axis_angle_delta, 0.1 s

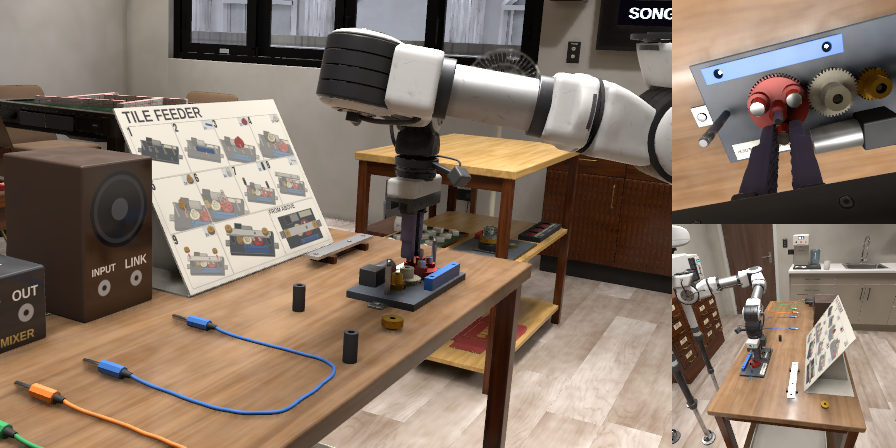R 610 -254 55, 0 1 -100, 15 99 0, 12. Base. Camera 275 961 373, 35 -91 -22, -93 -37 5

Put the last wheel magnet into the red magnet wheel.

position: 0.0 0.0 -0.5; gripper: 0.0
base: 0.0 0.0 0.0
